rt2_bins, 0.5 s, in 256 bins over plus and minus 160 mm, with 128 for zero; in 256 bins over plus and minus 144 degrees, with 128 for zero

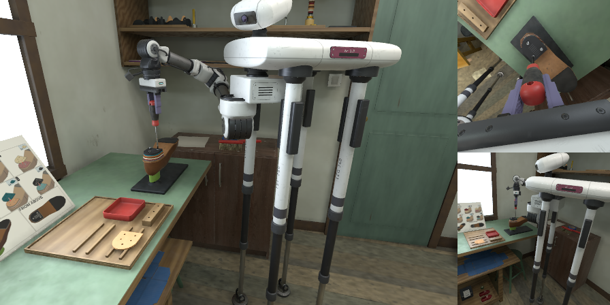R 526 -171 324, -2 -1 -100, 51 -86 0, 31. Base. Camera 567 874 521, -30 -89 -35, -95 31 2

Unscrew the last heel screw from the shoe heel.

0 132 127 128 129 128 185 205 128 128 128
